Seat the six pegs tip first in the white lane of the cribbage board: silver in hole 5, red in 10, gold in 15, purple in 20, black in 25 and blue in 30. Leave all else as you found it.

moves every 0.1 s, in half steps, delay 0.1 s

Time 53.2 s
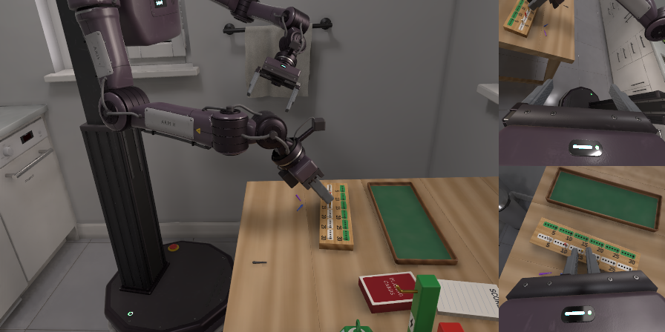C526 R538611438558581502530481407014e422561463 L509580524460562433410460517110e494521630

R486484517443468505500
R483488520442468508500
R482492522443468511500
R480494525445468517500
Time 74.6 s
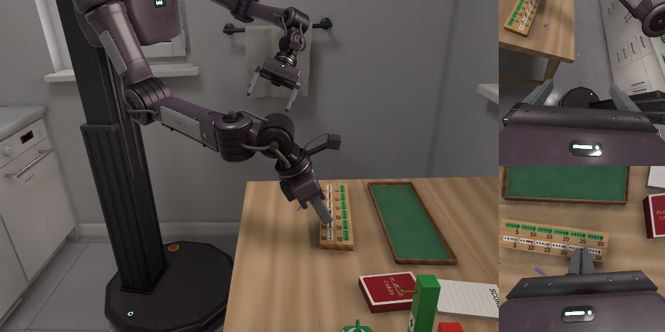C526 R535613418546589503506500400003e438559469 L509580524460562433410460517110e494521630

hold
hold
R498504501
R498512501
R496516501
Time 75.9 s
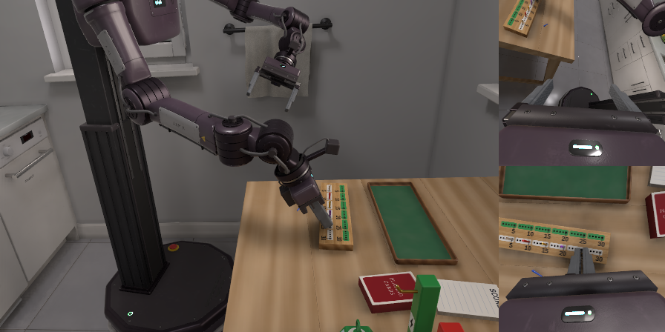C526 R535616418547588503506500400003e438559468 L509580524460562433410460517110e494521630

R496492501
R496490501
R496492501500500500500
hold
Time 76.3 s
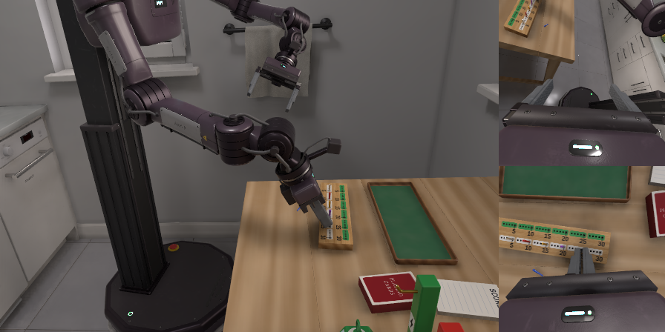C526 R535615418546589503505500400003e438559468 L509580524460562433410460517110e494521630

hold
R500500500500500500510
R500504500500500500511
hold
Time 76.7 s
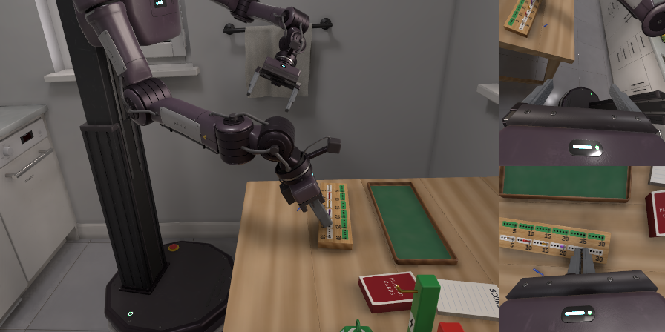C526 R535615418545589503505500400003e438559468 L509580524460562433410460516110e494521630

hold
R497498503
hold
hold
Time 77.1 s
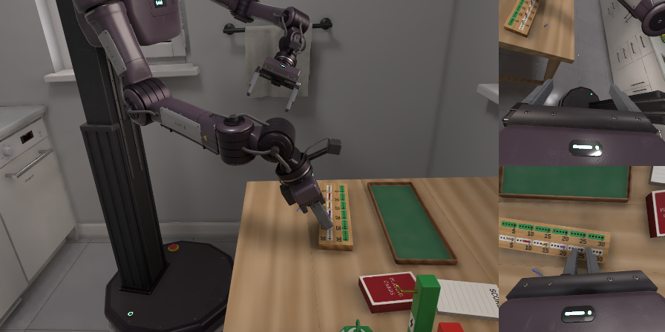C526 R535615418545589503505500400014e438559468 L509580524460562433410460517110e494521630

hold
R498490501
R498482501500498500500
R497476505497492503500
R495476510492486509500
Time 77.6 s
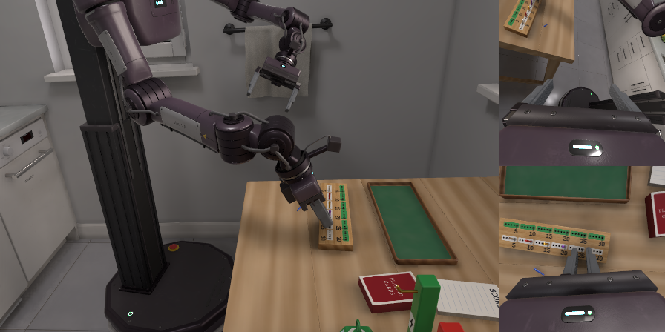C526 R535614418545589503506500400014e438559468 L509580524460562433410460517110e494521630

R491478518487476512500
R487482525486468515500
R485488532487466519500
R484490536487466519500
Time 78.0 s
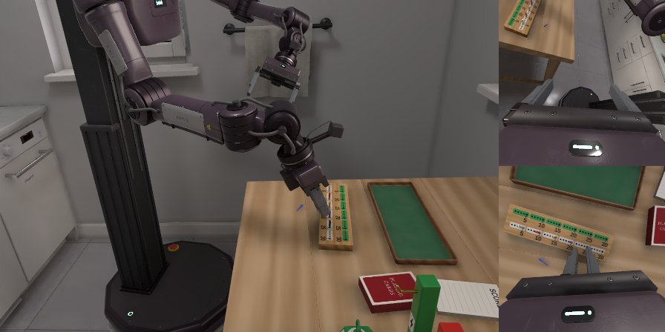C526 R533609422537593502523493403014e438558467 L509580524460562433410460517110e494521630

R481492539489466518500
R478496543491466518500
R480498544491464518500
R480504544493464519500
